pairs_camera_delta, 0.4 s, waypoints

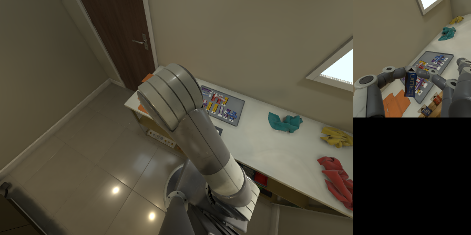R 142 -138 741, 84 -32 44, 31 95 9, 23, tips 0 -26 157, 30 113 166, 0 20 160, -30 113 166. Base. Camera 1658, 0 -50 -87

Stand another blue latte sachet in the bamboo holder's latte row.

position x=-80 y=+46 z=+20 rotation rx=-22.2 ry=+14.9 rz=-35.2 grip=-2 thumb thumb_x=+0 thumb_y=+1 thumb_z=+0 middle middle_x=+0 middle_y=-2 middle_z=-1 ring ring_x=+0 ring_y=+0 ring_z=+0 | base forward=+0 left=+0 turn_left=+0.0
